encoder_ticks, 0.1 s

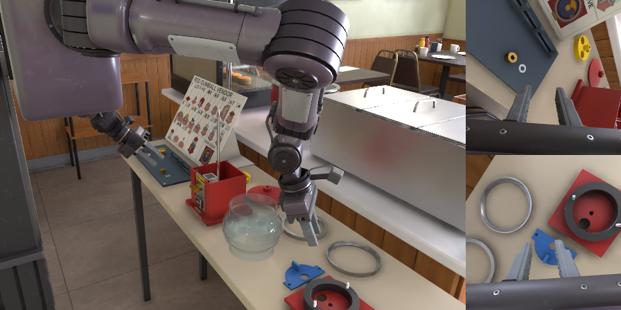R joints 86 53 -124 104 -50 -31 6, 466 -298 116, 30 -19 -94, -74 -66 -11, 32. L joints -5 85 -71 110 29 -3 -52, 331 329 83, 67 -31 -67, 42 -59 69, 34. Torso joints 876. Base. Camera -65 -845 618, 47 79 -39, 86 -50 1
3032,2650,633,3235,1480,1693,2120,32,1994,3016,1236,3304,2378,2015,1453,34,876,0,0,2048

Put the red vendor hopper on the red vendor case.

2970,2675,636,3194,1535,1624,1985,32,2023,3046,1250,3243,2296,2109,1327,34,876,0,0,2048
